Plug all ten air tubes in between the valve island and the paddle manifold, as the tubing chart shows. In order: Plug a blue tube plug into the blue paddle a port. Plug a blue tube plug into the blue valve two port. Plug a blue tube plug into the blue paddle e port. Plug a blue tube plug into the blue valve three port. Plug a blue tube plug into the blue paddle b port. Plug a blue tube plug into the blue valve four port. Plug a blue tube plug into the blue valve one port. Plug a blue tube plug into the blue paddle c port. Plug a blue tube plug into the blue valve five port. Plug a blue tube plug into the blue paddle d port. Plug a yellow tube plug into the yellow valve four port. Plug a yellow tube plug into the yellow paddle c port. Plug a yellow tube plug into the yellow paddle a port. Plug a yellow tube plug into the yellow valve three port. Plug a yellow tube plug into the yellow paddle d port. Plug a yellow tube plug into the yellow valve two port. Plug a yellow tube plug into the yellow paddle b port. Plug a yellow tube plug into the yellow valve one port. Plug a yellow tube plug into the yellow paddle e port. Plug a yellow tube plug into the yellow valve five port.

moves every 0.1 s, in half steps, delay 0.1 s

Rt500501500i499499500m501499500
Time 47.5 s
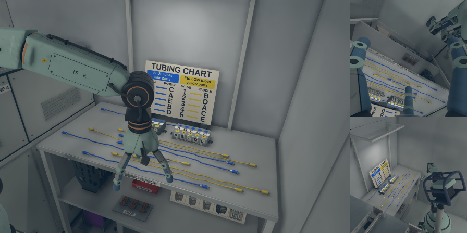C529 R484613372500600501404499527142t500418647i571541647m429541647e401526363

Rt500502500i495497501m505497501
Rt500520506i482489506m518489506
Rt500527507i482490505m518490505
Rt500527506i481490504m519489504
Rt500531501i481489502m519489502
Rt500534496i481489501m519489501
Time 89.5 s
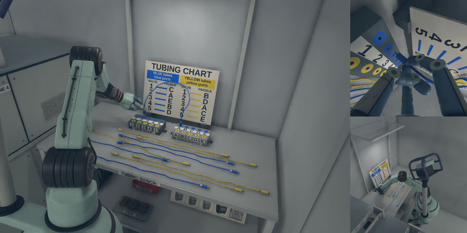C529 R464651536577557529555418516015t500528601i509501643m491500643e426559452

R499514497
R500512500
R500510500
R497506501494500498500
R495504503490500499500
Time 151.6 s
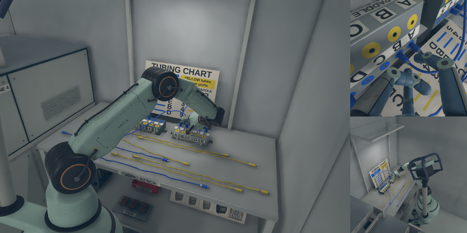C529 R525656514459557571475418551030t500528601i519509645m482509645e493569430

Rm501500501
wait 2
R501494498
R502486494
R506482487
R513482479
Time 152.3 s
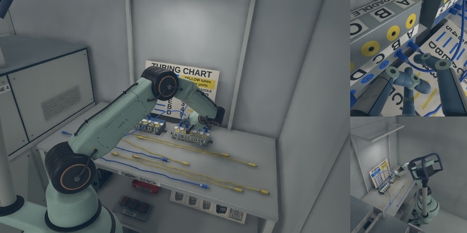C529 R526654513459557571475418551029t500528603i517510646m483509647e493568430

R521482467
R526482458
R530484451
R526486443497500501500
R506484426494506506500
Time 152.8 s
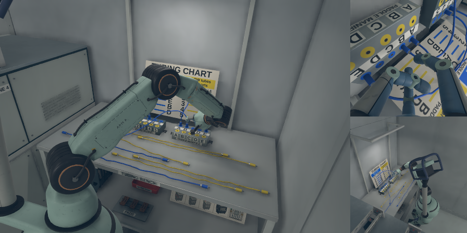C529 R532649504459557571475418551029t500529603i517510646m483509647e494565424

R481482412488512517500
R448486411475522534500
R421494417461532553500
R404502433453536563500
R396508449449534564500
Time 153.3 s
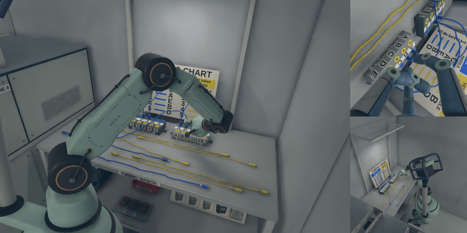C529 R523646481457559568505426567028t500528603i517510646m484509647e489552415

R392510469445532563500
R392510485441530561500
R387512499436526560500
R386512511431522554500
R385512521426520548500
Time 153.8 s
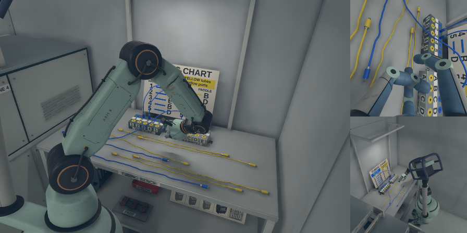C529 R493648473440562551557487582028t500528603i517510646m484510647e479545416

R384512529424518541500
R382514537423514531500
R385514542426512521500
R383514546431510514500
R387512547437506506500
